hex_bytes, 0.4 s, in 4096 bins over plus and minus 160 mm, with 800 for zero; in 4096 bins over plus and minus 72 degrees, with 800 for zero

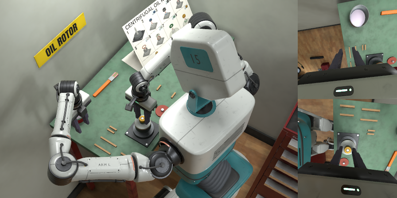R -77 1311 805, 0 100 0, -79 0 62, 39. L -325 1270 749, 0 100 0, 56 0 83, 39. Base. Camera 2276, -3 82 57, 100 4 0

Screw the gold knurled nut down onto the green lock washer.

807807800808803332B13800800800800800800B24800800800
